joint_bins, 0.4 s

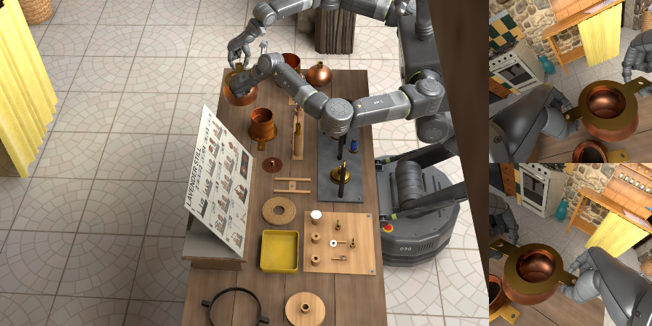R joints 109 19 -93 59 86 -55 41, 716 -54 195, 0 26 -97, 99 13 3, 13, tips 15 27 124, 15 65 125, 7 45 63, -10 43 56, -22 42 51. L joints 104 27 -83 74 66 -66 63, 696 98 195, 7 -25 -97, -99 -13 -4, 12, tips 15 -28 124, 15 -65 125, 7 -45 63, -10 -43 56, -22 -42 51. Torso joints 187. Base. Camera 474 1698 1636, 9 -65 -75, -100 -8 -5

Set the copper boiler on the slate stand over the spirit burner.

146 118 135 122 137 109 128 0 128 128 128 128 128 128 128 128 128 128 128 128 128 128 128 147 136 135 132 143 109 121 0 128 128 128 128 128 128 128 128 128 128 128 128 128 128 128 128 128 128 128
